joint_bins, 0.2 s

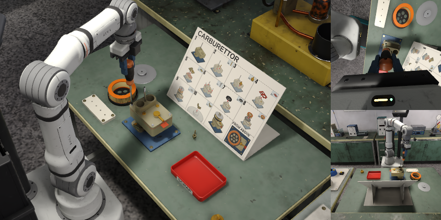R joints -28 -8 106 0 82 -85, 375 163 281, 0 -1 -100, 92 39 -1, 31. Torso joints 352. Base. Camera -184 -829 1292, 40 55 -73, 81 -58 0

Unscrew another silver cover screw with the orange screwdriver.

128 127 129 128 128 41 0 128 128 128 128
